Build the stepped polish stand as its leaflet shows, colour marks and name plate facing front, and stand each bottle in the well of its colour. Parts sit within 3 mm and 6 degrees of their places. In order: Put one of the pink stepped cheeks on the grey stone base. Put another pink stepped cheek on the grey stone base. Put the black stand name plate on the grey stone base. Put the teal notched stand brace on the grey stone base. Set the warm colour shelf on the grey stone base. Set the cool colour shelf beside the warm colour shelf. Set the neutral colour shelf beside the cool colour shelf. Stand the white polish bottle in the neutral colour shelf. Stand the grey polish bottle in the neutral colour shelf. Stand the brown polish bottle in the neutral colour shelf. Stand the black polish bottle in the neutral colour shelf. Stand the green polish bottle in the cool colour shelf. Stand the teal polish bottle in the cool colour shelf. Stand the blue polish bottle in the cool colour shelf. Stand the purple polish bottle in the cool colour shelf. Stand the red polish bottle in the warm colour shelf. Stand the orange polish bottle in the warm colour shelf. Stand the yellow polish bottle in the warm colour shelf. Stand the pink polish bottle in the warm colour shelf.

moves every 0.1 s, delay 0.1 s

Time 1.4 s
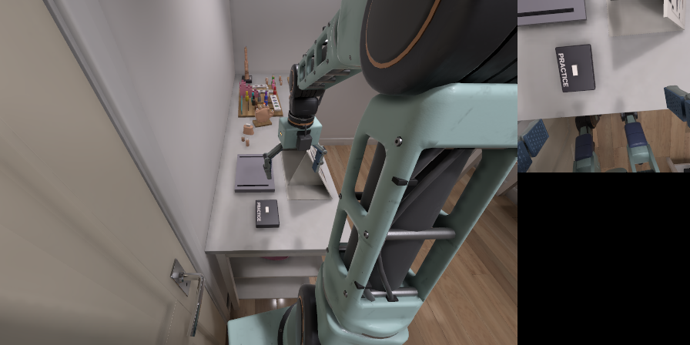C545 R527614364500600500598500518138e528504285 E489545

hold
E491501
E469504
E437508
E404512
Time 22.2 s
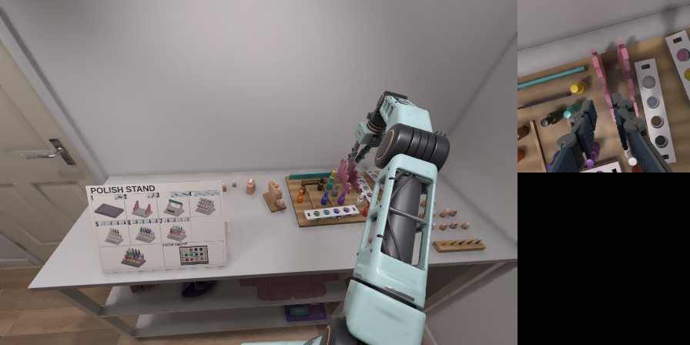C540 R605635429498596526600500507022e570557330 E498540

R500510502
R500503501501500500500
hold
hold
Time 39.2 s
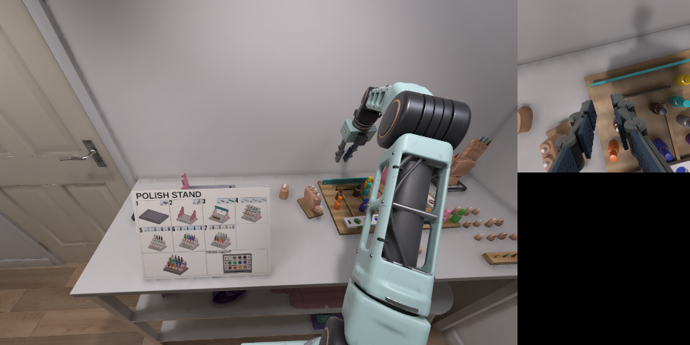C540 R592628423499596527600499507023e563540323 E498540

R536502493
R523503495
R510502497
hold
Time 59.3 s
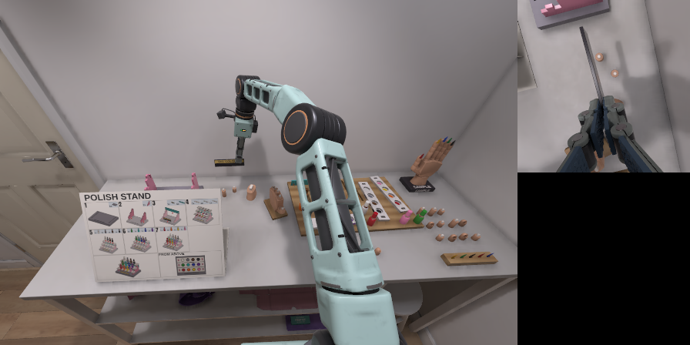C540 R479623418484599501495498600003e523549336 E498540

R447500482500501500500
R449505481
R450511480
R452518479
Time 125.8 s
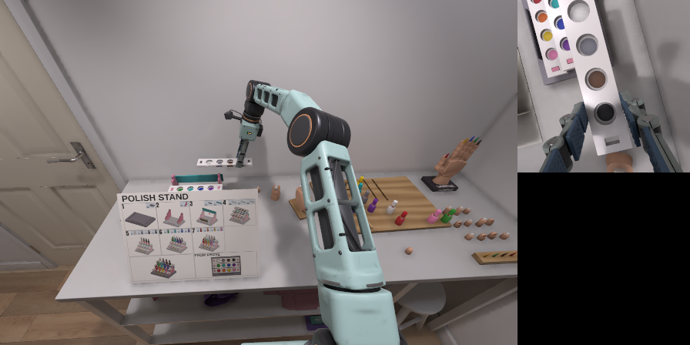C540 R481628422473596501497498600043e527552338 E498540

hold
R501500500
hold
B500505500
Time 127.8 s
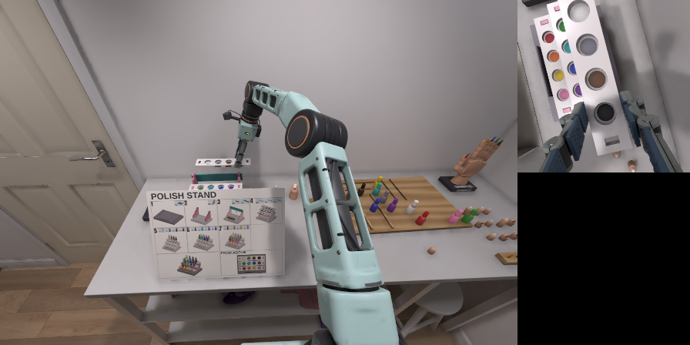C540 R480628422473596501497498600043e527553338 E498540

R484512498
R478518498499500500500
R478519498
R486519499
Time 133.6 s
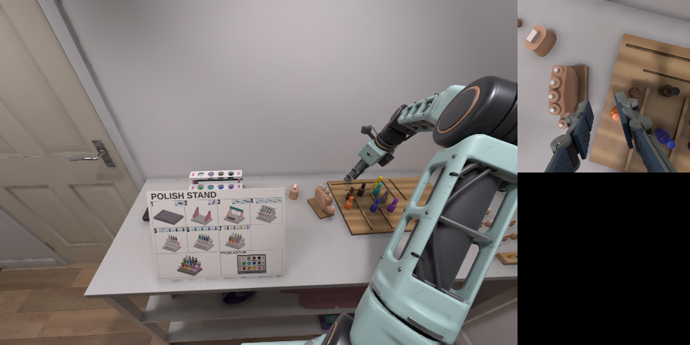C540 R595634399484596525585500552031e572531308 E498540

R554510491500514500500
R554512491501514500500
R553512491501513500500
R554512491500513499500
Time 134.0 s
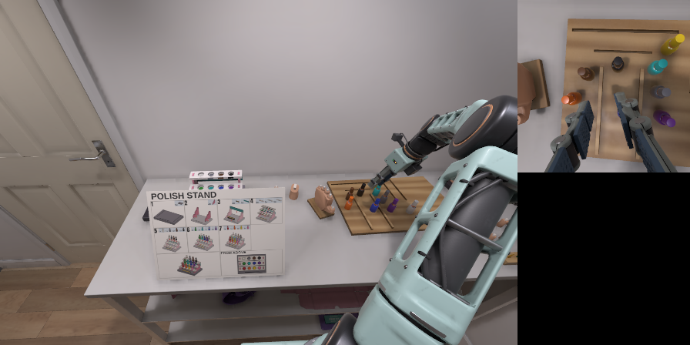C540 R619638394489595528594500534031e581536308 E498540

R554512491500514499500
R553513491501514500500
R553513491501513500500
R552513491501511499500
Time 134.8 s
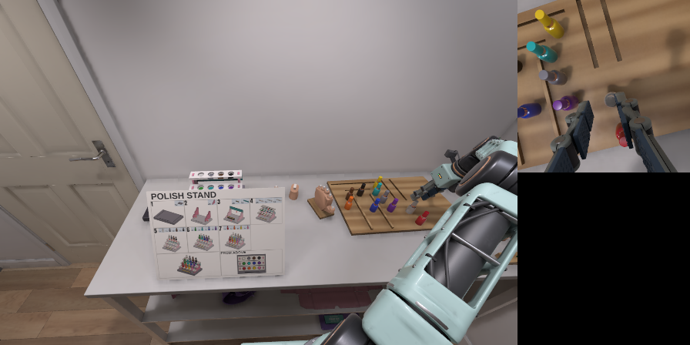C540 R660649387498595530600501504031e597558309 E498540

R502501500
hold
hold
R500505501
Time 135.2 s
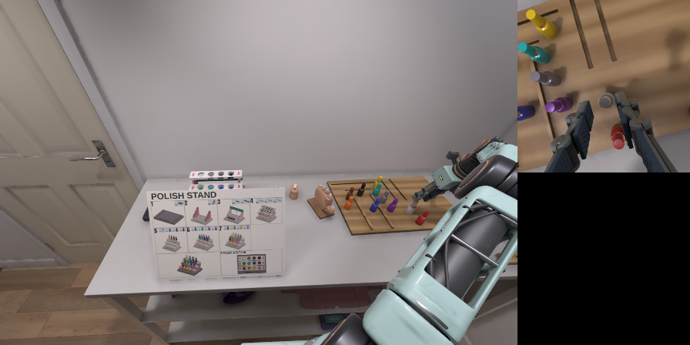C540 R661650387499595531600500503031e598561309 E498540

R500510502
R500515502
R500517501
R500514500
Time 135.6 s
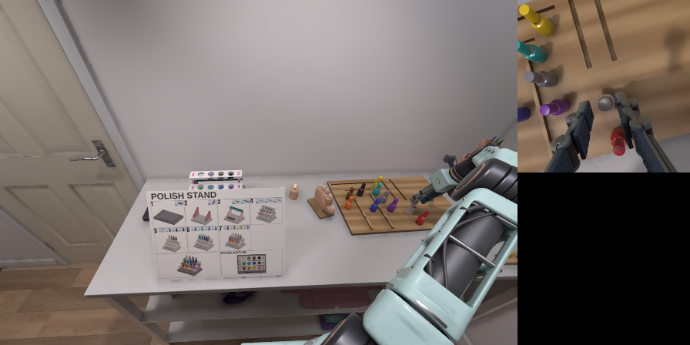C540 R661655387499595531600500503031e599563309 E498540

R500510500500500499479
R500505500
R500503500500500500500
R500501500
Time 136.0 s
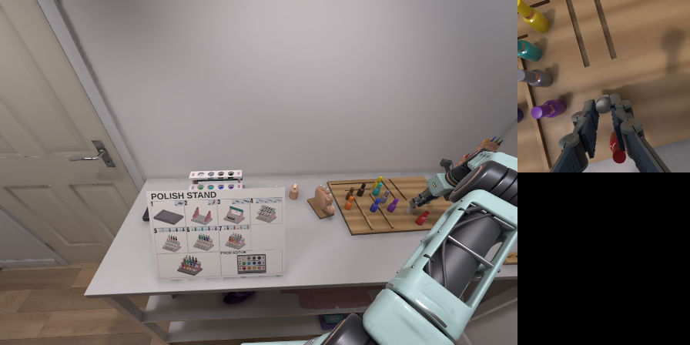C540 R661658387500595531600499503015e599564310 E498540

R500501500500500500494
hold
R500501500500500500494
R500499500
R499491500500500500504
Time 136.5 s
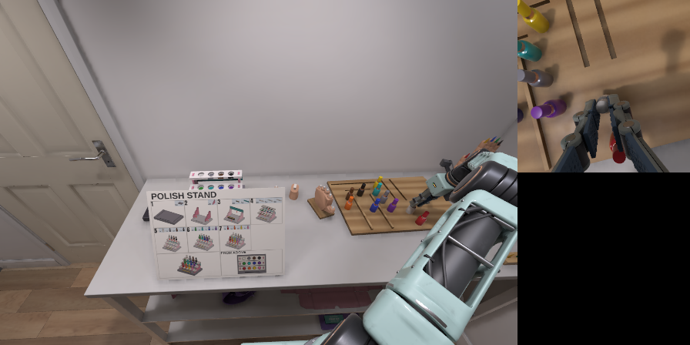C540 R661658387499595531600499503014e599564310 E498540

R497479501
R488467502
R479461503
R468462504
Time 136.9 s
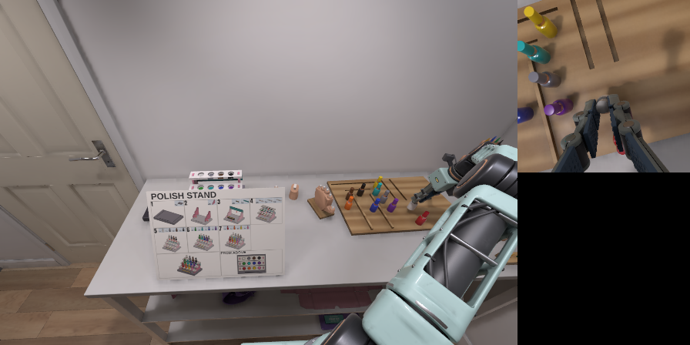C540 R659651387500595531600499503014e597558309 E498540

R459467505
R454473506499499501500
R450477507
R449482506
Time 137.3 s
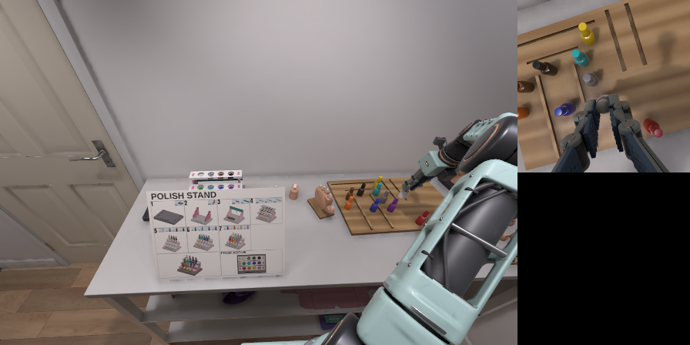C540 R643636390500595531600499503014e587541307 E498540

R448484507
R448486507
R447487507
R448488506
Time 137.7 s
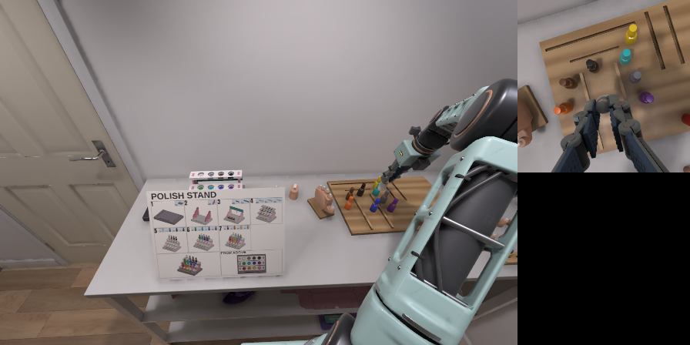C540 R620629393499595531600500503014e574529305 E498540

R448488506
R448489506
R447490507
R447493507
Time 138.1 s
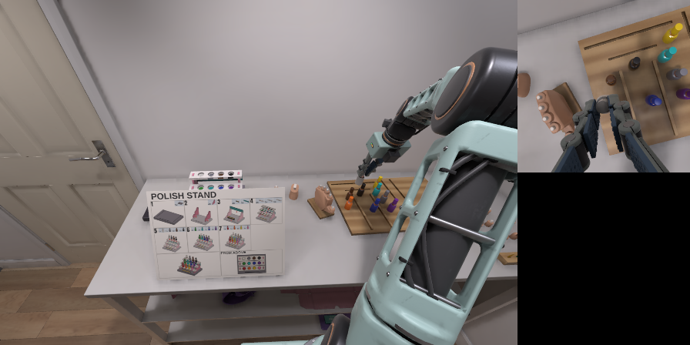C540 R597623396499595531600500503014e561521303 E498540

R447494507
R447496507
R447497506
R446498506
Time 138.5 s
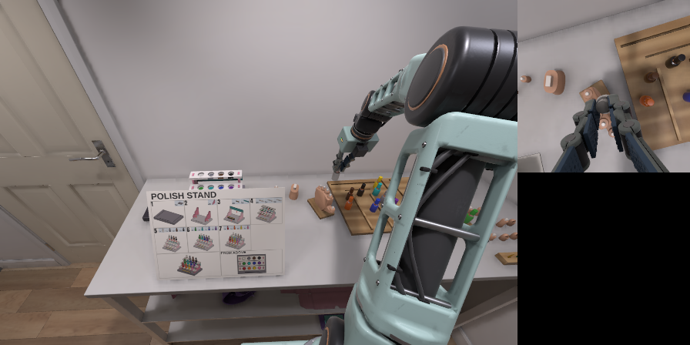C540 R574621400499595531600500503014e551517302 E498540

R446498507
R446499507499500500500
R446500507
R446500507
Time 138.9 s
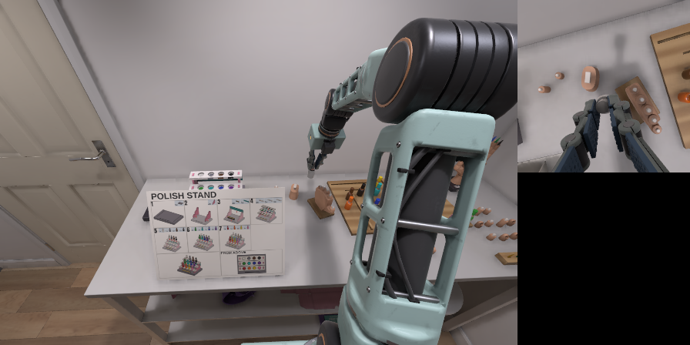C540 R550620403499595531600500503014e541516303 E498540

R447500507
R447501507
R446502507
R447502507
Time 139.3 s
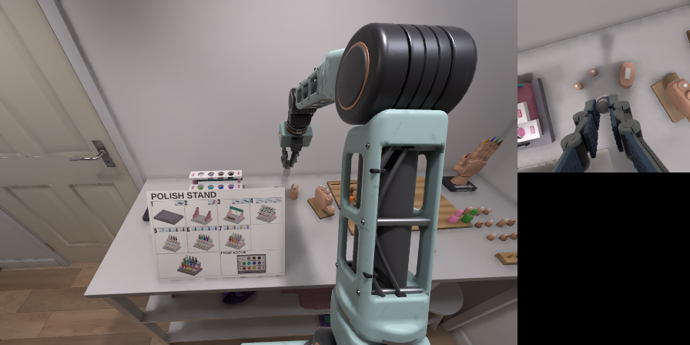C540 R527620407499595530600500503014e532517306 E498540

R446501506
R446502506
R447503507
R447503507
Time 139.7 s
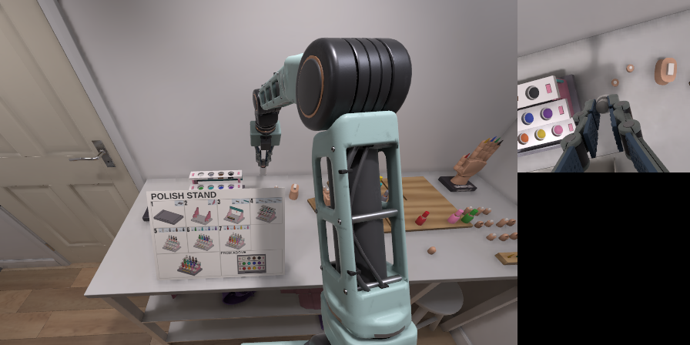C540 R503621410499595530600500503014e522520310 E498540

R447503507
R447504507
R446504507
R446504507
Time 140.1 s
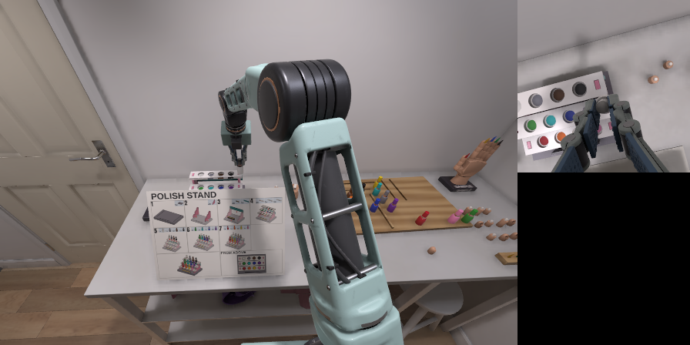C540 R480622414499595530600500503014e511527315 E498540

R447504507
R447505507
R449505507
R453505506
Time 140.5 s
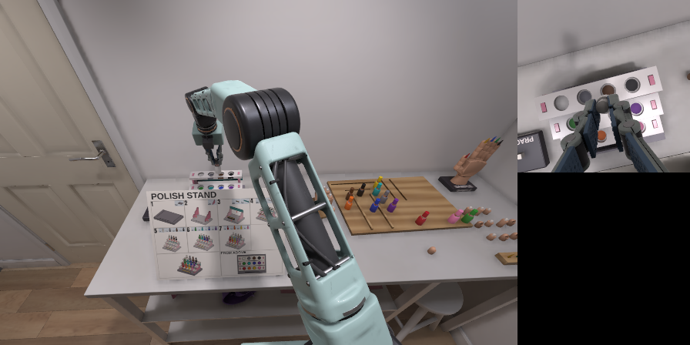C540 R457624417499595530600499504014e498538320 E498540

R462506505
R476508504
R489509502
R497506501
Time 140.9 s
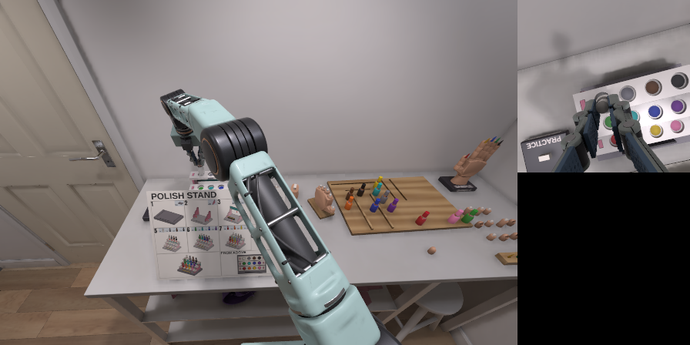C540 R440627419499595531600499504014e488551324 E498540

hold
hold
hold
hold
R500500501
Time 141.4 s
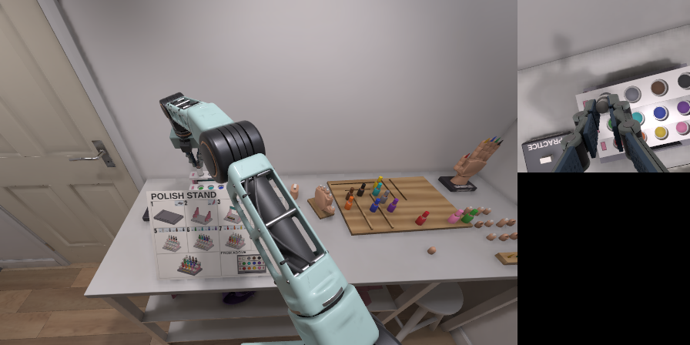C540 R439629419499595531600500504014e488552325 E498540

R500500502
hold
R500501501
R500503500
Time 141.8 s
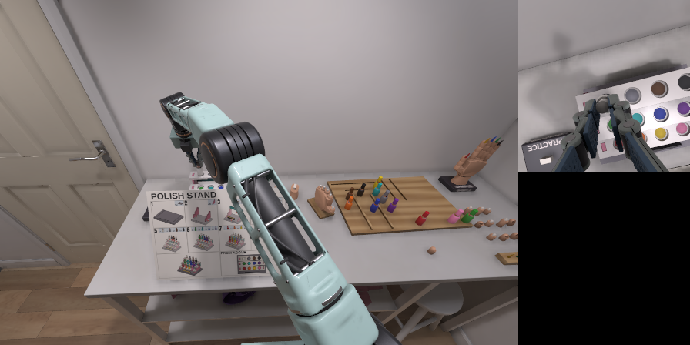C540 R439629420499595531600500504014e488553325 E498540

R500505500
R500505500
R500503500
R500503500
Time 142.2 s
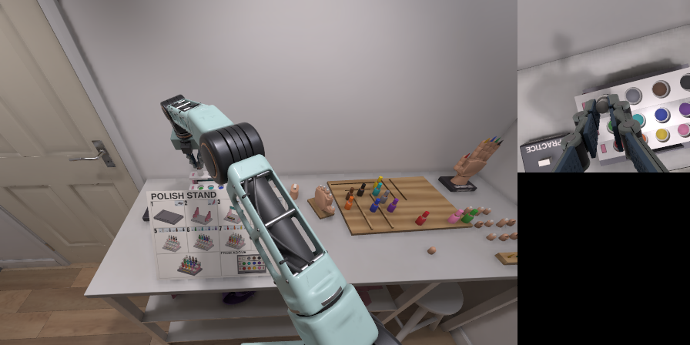C540 R439631420499595531600500504014e488553325 E498540

R500503500
R500503500
hold
hold
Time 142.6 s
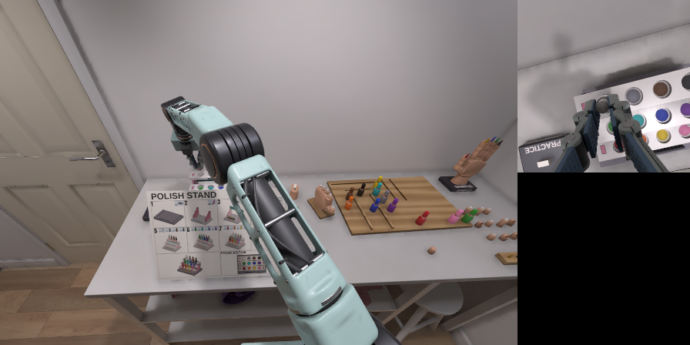C540 R439632420499595531600500504014e488553325 E498540

R500500500500500500510
hold
hold
hold
hold
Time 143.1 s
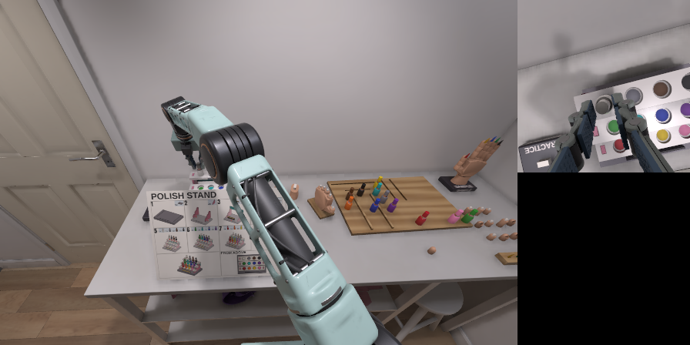C540 R439632420499595531600500504024e488553325 E498540

hold
R500490500
R502481500
R508479499
R517483499
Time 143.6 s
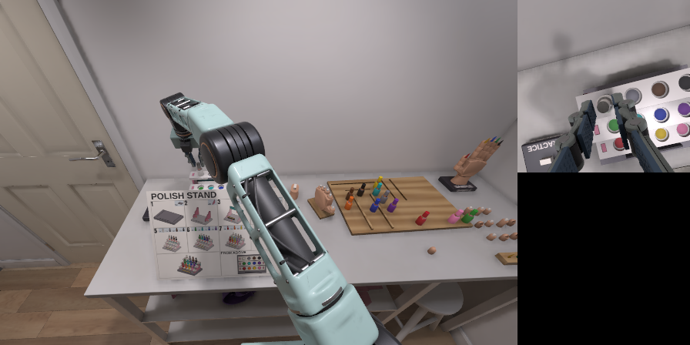C540 R439628420499595531600500504024e488552325 E498540

R531490498
R543496496500500500506
R551500496
R552501496
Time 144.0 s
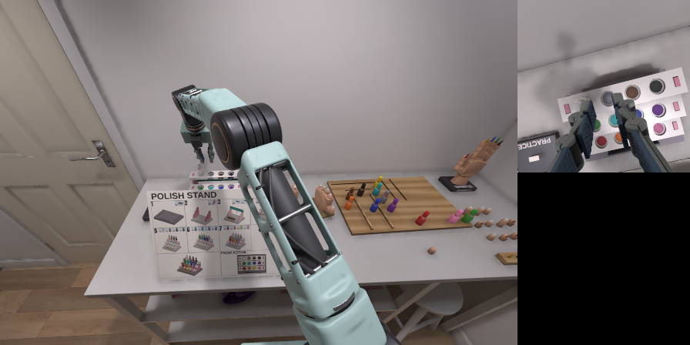C540 R452623419499595531600500504024e496541322 E498540

R553502496
R553502495
R553502495
R553503496
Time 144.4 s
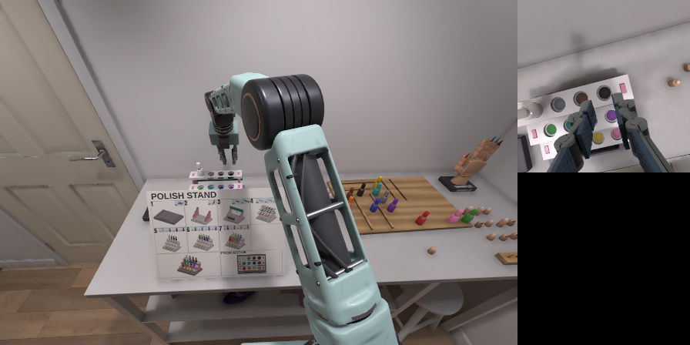C540 R475624417499595531600500504028e508530318 E498540

R552503496
R553502496
R552502496
R552503496e527493496
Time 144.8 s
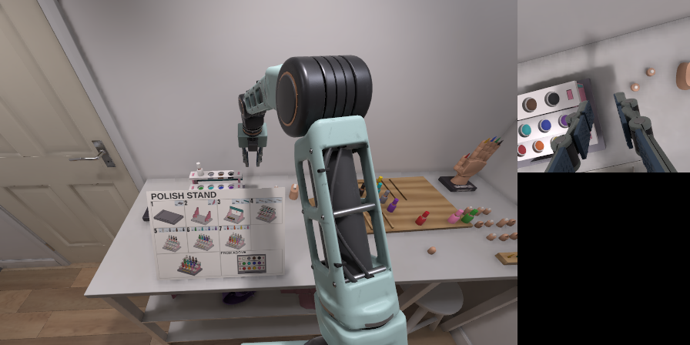C540 R499625414499595531600500504030e519524314 E498540

R553503497
R553503497
R553503496
R553503496
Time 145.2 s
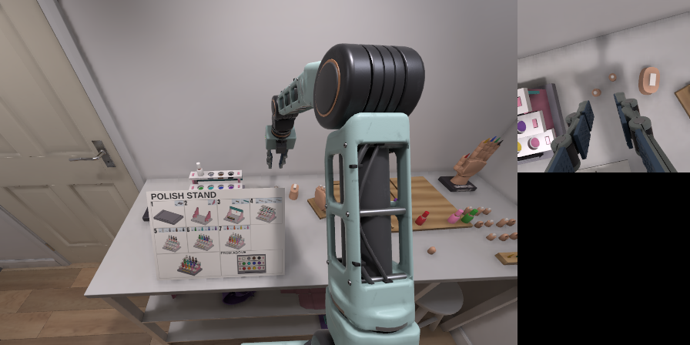C540 R522626412499595531600500504030e531521312 E498540

R553503496
R554504496
R553504496
R552505496
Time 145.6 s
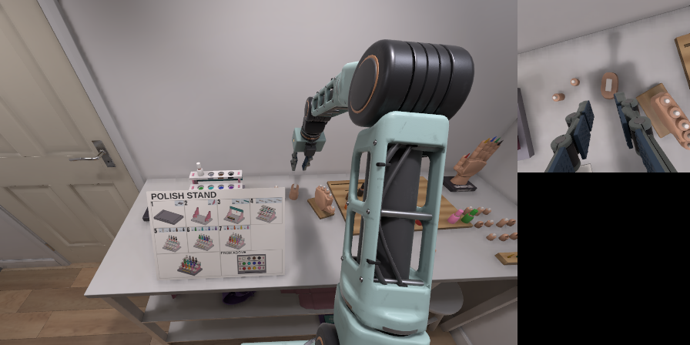C540 R545628410499595531600500504030e541521311 E498540

R553505497
R554506497
R553507496
R552508496
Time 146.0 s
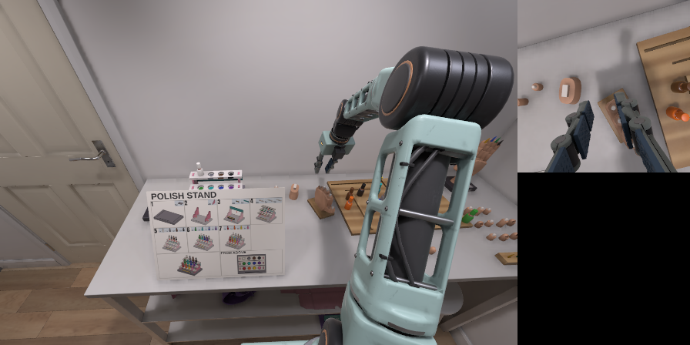C540 R568630408499595530600500504030e552523311 E498540

R551509497
R552511496
R553512496501501500500
R553513496
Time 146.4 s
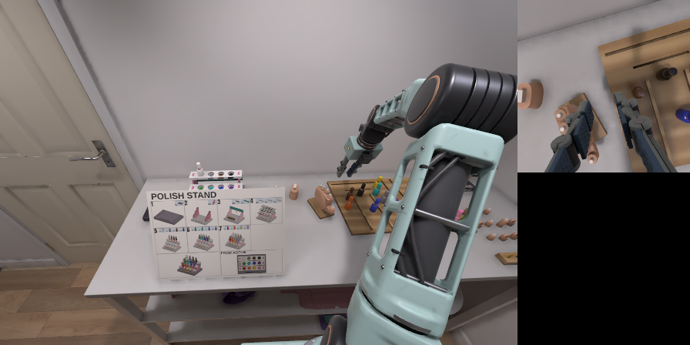C540 R591634406499595530600500504030e563528311 E498540

R551514496
R551515497
R551515497
R550516496
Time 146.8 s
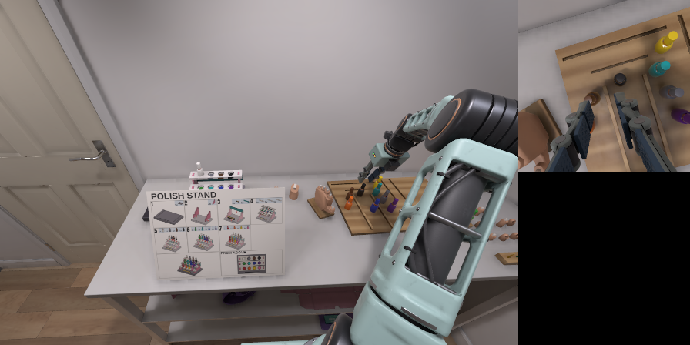C540 R614640404499595531600500503030e576537313 E498540

R548516496
R544515497
R531513498
R517511499
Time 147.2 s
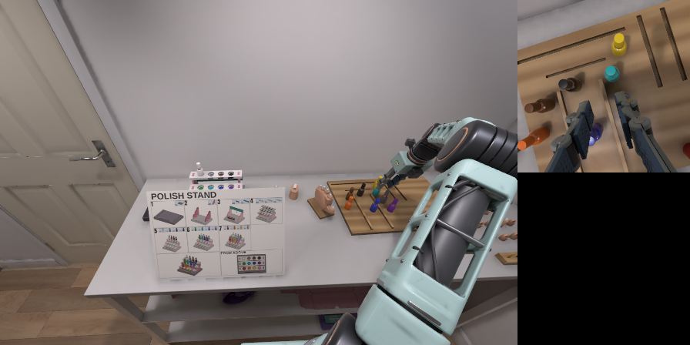C540 R634647402499595530600501503030e587550314 E498540

R507506500
hold
hold
hold
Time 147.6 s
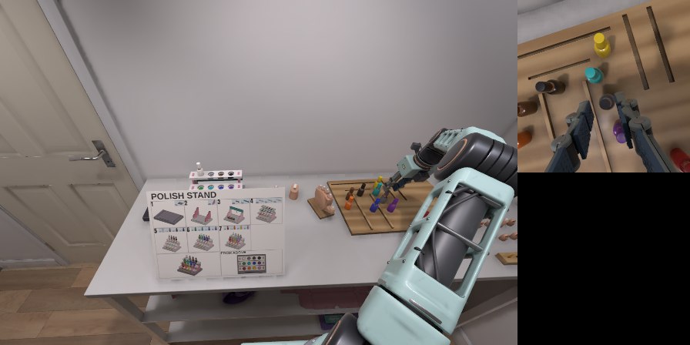C540 R639650402499595531600500503030e589554315 E498540

R500509500
R501517500
R501520500
R500516500501500500479
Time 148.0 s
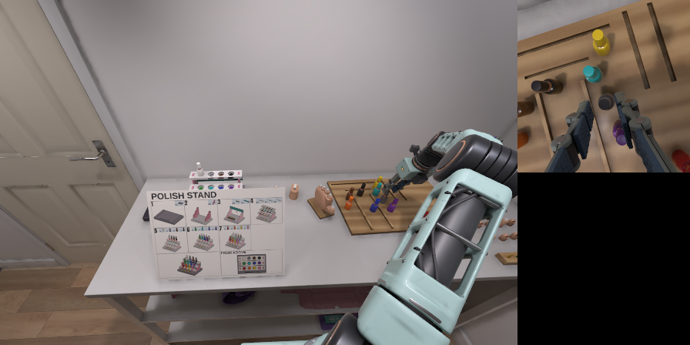C540 R639654401499595530600500503030e590555315 E498540

R499510500
R500504500
hold
R500500500
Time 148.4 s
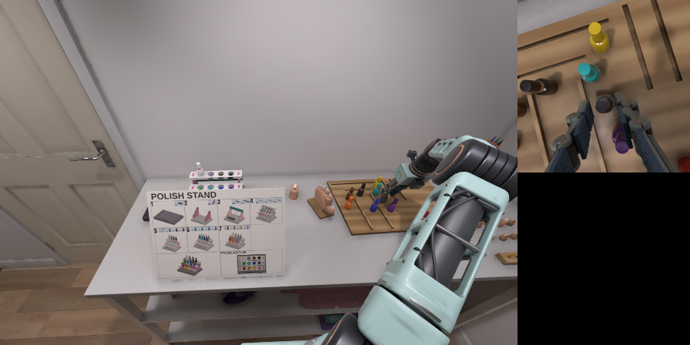C540 R639659402499595531600500503030e591557315 E498540

hold
hold
hold
hold
